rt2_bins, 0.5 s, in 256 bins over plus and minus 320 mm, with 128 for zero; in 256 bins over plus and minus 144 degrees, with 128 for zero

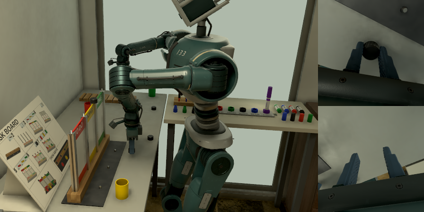R 303 -405 187, 0 0 -100, -51 -86 0, 44. L 300 -33 33, 0 -1 -100, -5 -100 1, 28. Base. Camera 449 1257 763, -19 -91 -37, -98 19 3

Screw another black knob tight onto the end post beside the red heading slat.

0 128 128 128 128 128 128 152 142 159 169 128 128 160 251 128 128 128
